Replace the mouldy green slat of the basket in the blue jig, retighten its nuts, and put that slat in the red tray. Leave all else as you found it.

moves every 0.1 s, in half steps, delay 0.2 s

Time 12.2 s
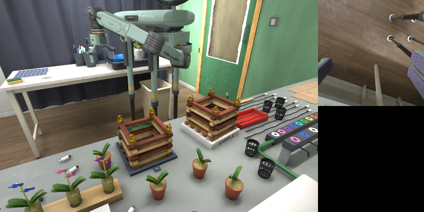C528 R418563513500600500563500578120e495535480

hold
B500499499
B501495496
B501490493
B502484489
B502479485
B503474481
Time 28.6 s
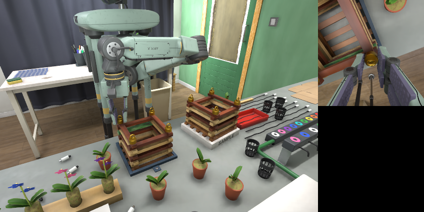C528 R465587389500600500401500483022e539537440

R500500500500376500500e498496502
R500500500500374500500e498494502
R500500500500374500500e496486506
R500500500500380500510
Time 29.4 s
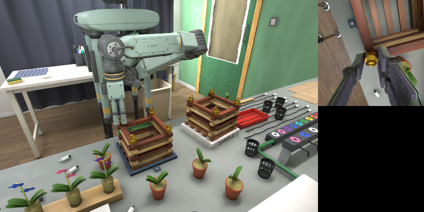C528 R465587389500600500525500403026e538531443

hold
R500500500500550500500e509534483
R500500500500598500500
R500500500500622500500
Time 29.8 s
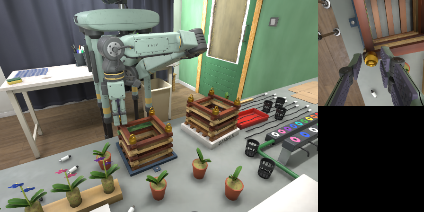C528 R465587389500600500524500403032e538531443

R500500500500624500500e509564465
R500500500500626500500e504542478
R500502498500624500500e501518490
R500500500500626498500e498500496
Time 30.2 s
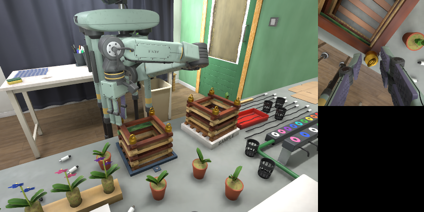C528 R465587390499600500443500418032e540543437

R500498500500626500500e500498500
R500500500500626500500e500500500
R500500500500624500500e500496502
R500500500498626500500e500500500
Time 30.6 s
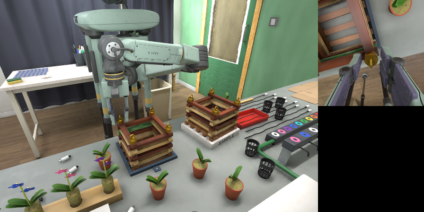C528 R465587389500600500400500491032e540545435

R500500500498624500500e500502500
R500500500500624500500e500498502
R500500500500624500500e500504498
R500500500500626500500e500502498
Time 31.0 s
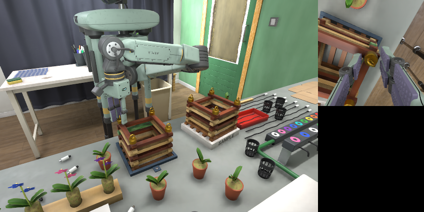C528 R465587389500600500430500571032e540545435

R500500500500628500500e498494502
R500500500500626500500e498500498
R500500500500624500500e500502498
R498500498500624500500e500496500
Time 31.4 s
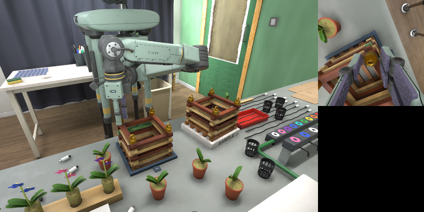C528 R465587389500600500511500599032e540545435

R500500500500624500500e500502498
R500500500500626500500e500502500
R500500500500628500500e500496502
R500500500500626500500e500500500
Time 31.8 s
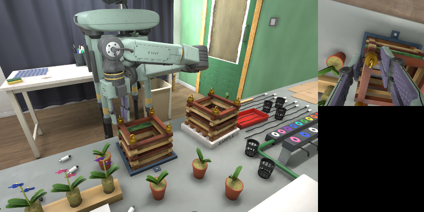C528 R465587389500600500584500555032e540545435

R500500502500626500500e500500500
R500502500500626500500e502514494
R500500500500614500486
R500500500500578500500
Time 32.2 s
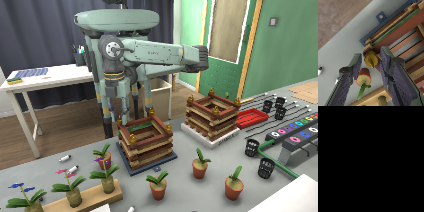C528 R465587389500600500598500480032e540546435

R500500500500522500500
R500500500500456500500
R500500500500406500500
R500500500500380500500e496438532
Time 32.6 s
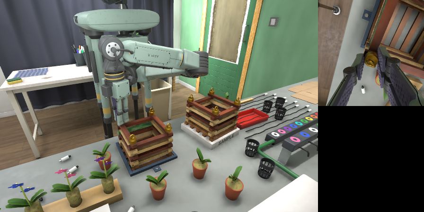C528 R465587389500600500576500435022e540550433

R500500500500376500495
R500500500500376498500e494458521
R500498500500374500500e495480510
R500498500500374500500e498494502
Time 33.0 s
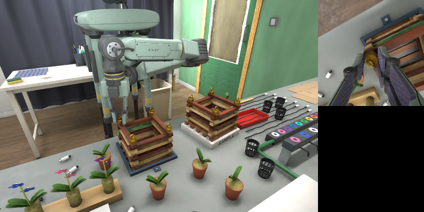C528 R465587389500600500599500512022e540540438

R500498500500374500500e498496500
R500498500500376500500e498494502
R500498500500376500500e498496502
R500498500500372500500e500502498
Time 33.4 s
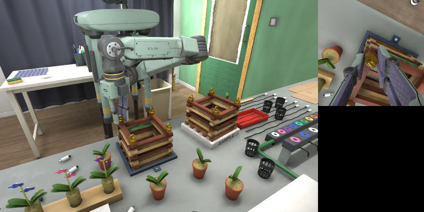C528 R465587389500600500554500584022e539537440

R500498500500376500500e502502500
R500498500500374500500e500498500
R500498500500374500500e502502500
R500498500500372502500e502504500
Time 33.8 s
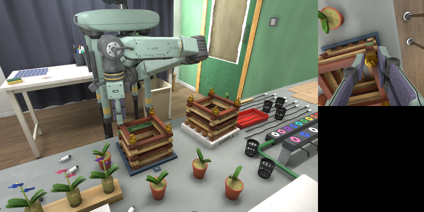C528 R465587389500600500470500595022e539537440

R500500500500374502500e500500502
R500500502500374500500e502502500
R500498502500376500500e502506498
R500500500500376500500e498492504
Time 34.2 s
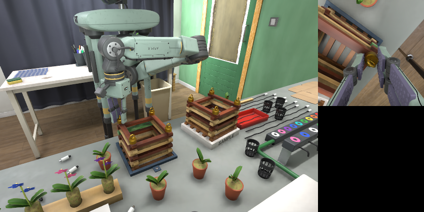C528 R465587389500600500407500536022e539537440

R500500500500374500500e498494502
R500500500500374500500e500498502
R500498500500374502500e500498502
R500498500500372502500e500502500
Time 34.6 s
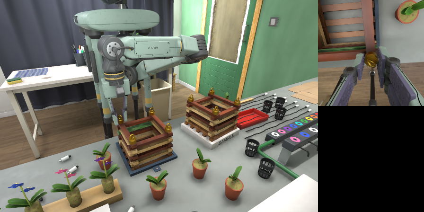C528 R465587389500600500412500452022e539536440

R500500500500376500500e498494502
R500500500500374500500e498492504
R500500500500384500510
R500500500500422500500e493476513
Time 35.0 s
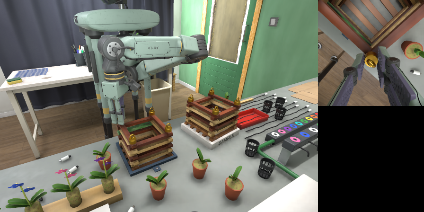C528 R465587389500600500482500402022e539536440

R500498500500470500500
hold
R500500500500500500500
hold
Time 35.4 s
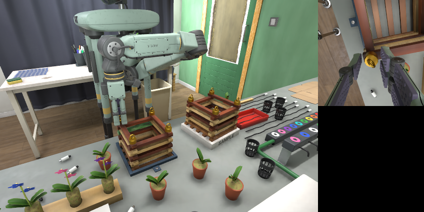C528 R465587389500600500527500404032e538532442

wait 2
R500500500500550500500
R500500500500598500500
R500500500500624500500e513568465
R500500500500622500500
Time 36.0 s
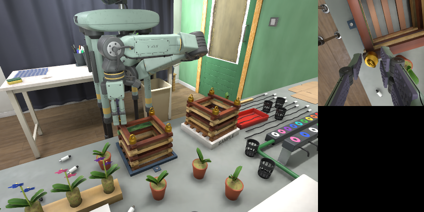C528 R465587390500600500505500400032e538534442

R500500500500626500500e505534482
R502500500500626498500e501512492
R500500500500626498500e500504496
R498500500500626500500e498494502
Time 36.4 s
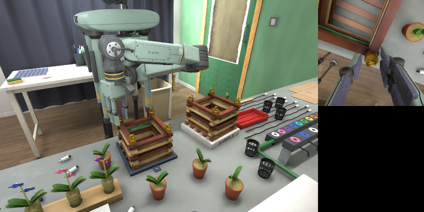C528 R465587389500600500435500424032e540545436

R500500498500626500500e500502500
R500500500500624500500e502502500
R500500500500626500500e500498502
R500500500500626500500e500502498
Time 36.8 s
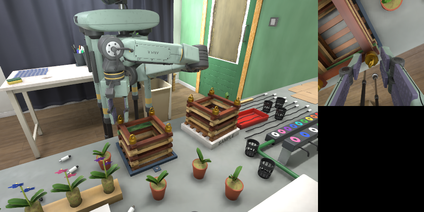C528 R465587389500600500401500513032e540545435

R500500500500624500500e500500500
R500500498500624500500e500496502
R500500500500626500500e500502500
R500500500500626500500e500500500
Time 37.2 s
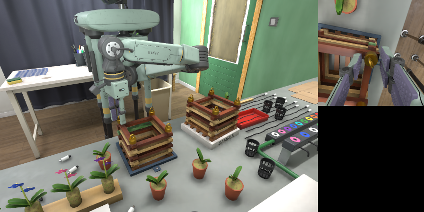C528 R465587389500600500447500585032e540545435

R500500500500626500500e500498500
R500500500500626500500e500502498
R498500500500626500500e500500500
R500500500500626500500e500500500
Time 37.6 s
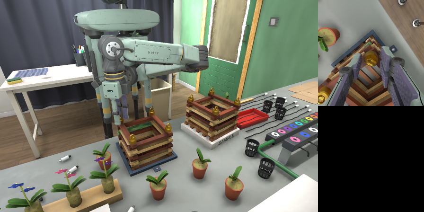C528 R465587389500600500532500595032e540545435

R500500500500624500500e500500500
R500500500500624500500e500500500
R500500500500626500500e500502498
R500500502500628500500e500498502
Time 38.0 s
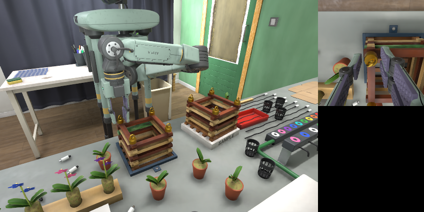C528 R465587389500600500593500536032e540545435

R500500502500624500500
R500500500500616500486e501536482
R500500498500578500500
R500500500500522500500
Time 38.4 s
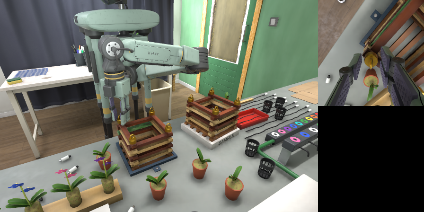C528 R465587390500600500587500450032e540547435

R500500500500456500500
R500500500500406500500
R500500500500380498500
R500500500500374500500
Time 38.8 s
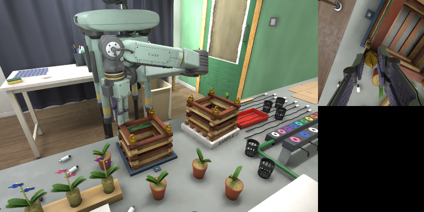C528 R465587389500600500586500448022e540549433

R500500500500374500500e492448527
R500500500500372500500e493466517
R500500500500374500500e498492504
R500500500500374500500e500504496
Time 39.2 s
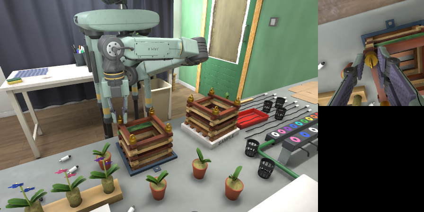C528 R465587389500600500594500533022e539538439

R500500500500374500500e500500498
R500500500500374500500e500500500
R500500500500374500500e500496502
R500500500500372500500e498492504
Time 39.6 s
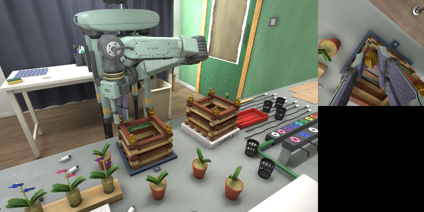C528 R465587389500600500535500594022e539537439

R500500500500372500500e500496502
R500500500500376502500e502506500
R500500500500376502500e502502502
R500500500500374500500e502500502
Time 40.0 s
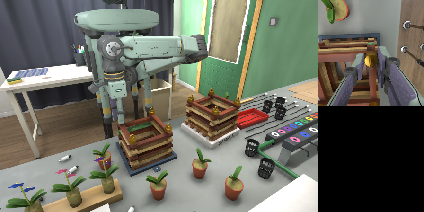C528 R465587389500600500449500586022e539536440

R500500500500376500500e502504498
R500500500500376500500e502502500
R500500500500372500500e500498502
R500500500500372500500e502504500
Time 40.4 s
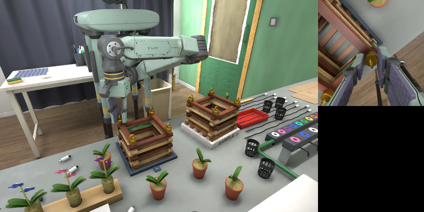C528 R465587389500600500401500516022e539537440

R500500500500372500500e502506498
R500500500500374500500e500496502
R500500500500374500500e502500500
R500500500500372500500e499486508
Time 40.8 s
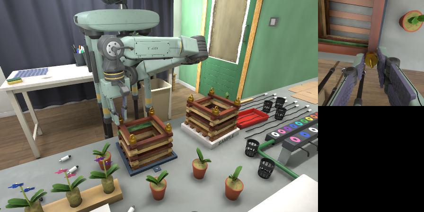C528 R465587389500600500425500434022e539537440

R500500500500374500500e498490506
R500500500500382500510e495480512
R500500500500422500500
hold
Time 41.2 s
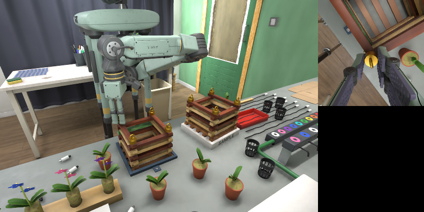C528 R465587389500600500503500400022e538535440

hold
R500500500500500500500
hold
hold
R500500500500548500500
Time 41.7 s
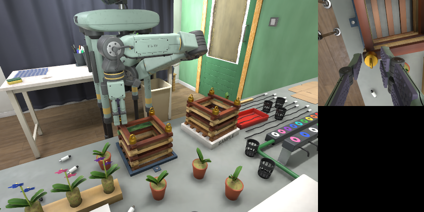C528 R465587389500600500527500404032e538533442

R500500500500596500500
R500500500500618500500e514566467
R500500500500620500500
R500500500500620500500e505532484
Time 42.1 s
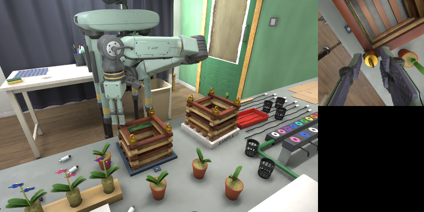C528 R465587389500600500485500401032e539537440

R500500500500622500500e502512494
R500500500500620500500e500502498
R500502498500622500500e500502498
R502500498500622500500e500500500
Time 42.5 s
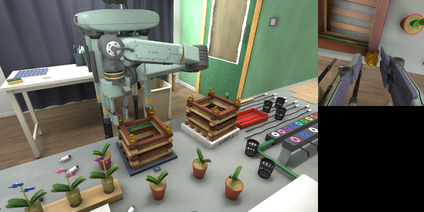C528 R465587390500600500416500445032e540545436

R500500500500624500500e500496502
R500500500500624500500e500496502
R500500500498622500500e500500500
R500500500498620500500e500496504
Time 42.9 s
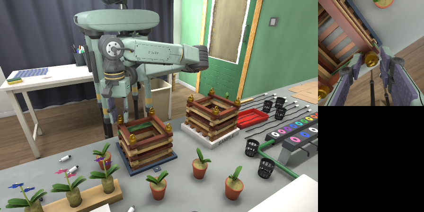C528 R465587389500600500404500528032e540545435

R500500500500622500500e500500500
R500500500500622500500e500504498
R498500500500622500500e500502498
R500500500500622500500e500500500
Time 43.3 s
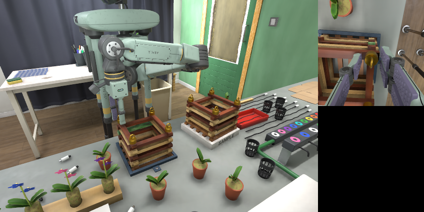C528 R465587389500600500458500591032e540545436

R500500500500622500500e498496500
R500500500500622500500e500500500
R500500500500614500486e500500500
R498500500500574500500
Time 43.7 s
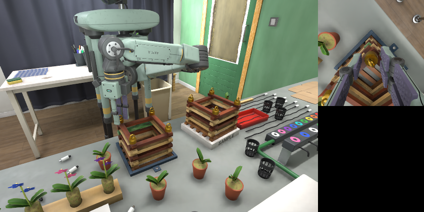C528 R465587389500600500530500595032e540545435

R500500500500524500500
R500500500500458500500
R500500500500408500500
R500500500500386500500
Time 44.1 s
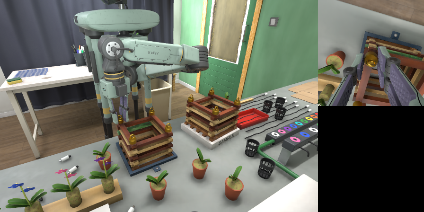C528 R465587389500600500572500569022e540546435

R500500500500380500500e495466518
R502500500500378500500e497484508
R502500500500378500500e498492504
R500500500500378500500e500500500
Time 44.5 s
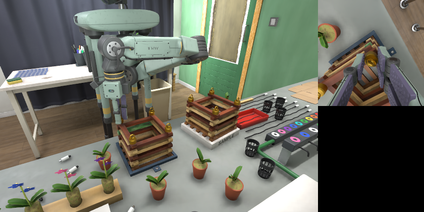C528 R465587389500600500512500599022e539537440

R500500500500380500500e502508496
R500500500500380500500e500502498
R500500500500380500500e502502500
R500500500500378500500e500498502
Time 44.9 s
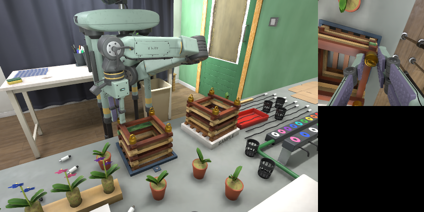C528 R465587389500600500426500567022e539537440

R500500500500378500500e500494504
R500500500500378502500e502502502
R500500500500380502500e504508498
R500500500500380500500e500502498
